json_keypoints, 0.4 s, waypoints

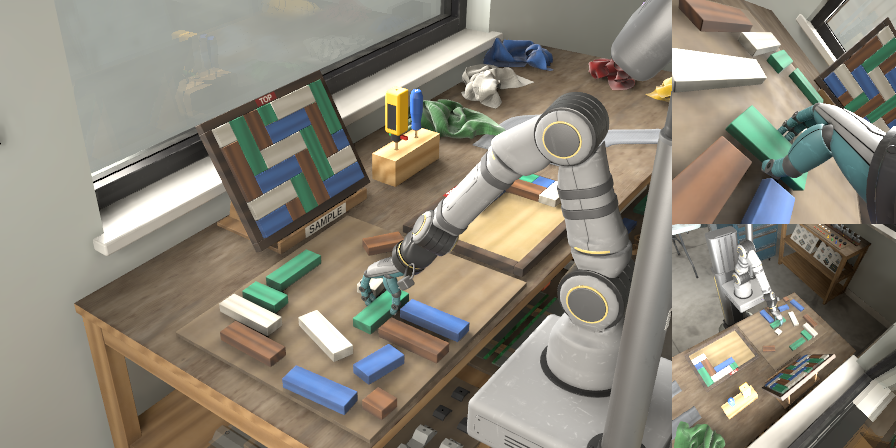R 442 52 32, 0 0 -100, 100 2 0, 41, tips 13 12 105, 18 65 106, 3 65 105. Base. Camera -294 1040 959, 55 -65 -52, -78 -63 -3
{"arm": {"points": [442.3, 52.4, 151.5, 411.8, 51.8, 31.6, 472.4, 53.1, 31.5], "thumb": [12.9, 11.9, 104.6], "index": [18.1, 65.3, 105.5], "middle": [3.3, 65.0, 105.5]}, "base": [0.0, 0.0, 0.000]}

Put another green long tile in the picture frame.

{"arm": {"points": [441.9, 53.0, 149.8, 420.9, 52.9, 29.7, 463.1, 53.9, 29.8], "thumb": [13.9, 27.1, 102.6], "index": [17.1, 56.3, 104.5], "middle": [3.3, 60.2, 104.3]}, "base": [0.0, 0.4, 0.000]}
